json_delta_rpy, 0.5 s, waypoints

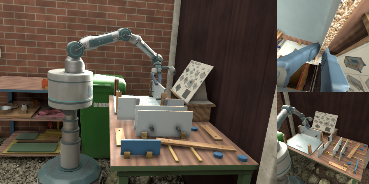R 708 128 943, 10 -63 -77, 99 17 -1, 11. Base. Camera 586 -1770 1312, -2 97 -23, 100 4 7

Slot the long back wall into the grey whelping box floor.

{"arm": {"position": {"x": -0.5, "y": 0.2, "z": -27.5}, "rotation": {"roll": -0.1, "pitch": 0.1, "yaw": 0.0}, "grip": 0.00}, "base": {"forward": 0.0, "left": 0.1, "turn_left": 0.0}}
